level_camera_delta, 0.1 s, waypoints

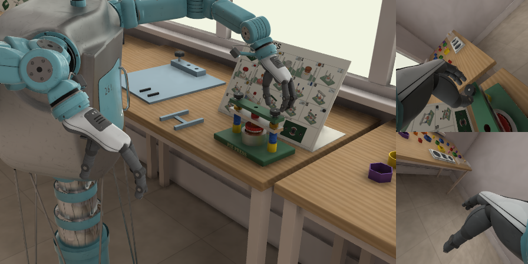R -146 452 718, 0 100 0, 92 0 -40, 96, tips 15 -12 123, 21 106 124, 4 106 125. L 234 536 1276, 2 100 -1, -69 2 72, 41, tips 15 -19 124, 24 -75 126, 6 -75 126. Base. Camera 710, 1 44 90, 100 -1 0

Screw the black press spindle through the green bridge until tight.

R499500500500499500500 L501493500500500500501t501500500i500500499m500499500 B500500500
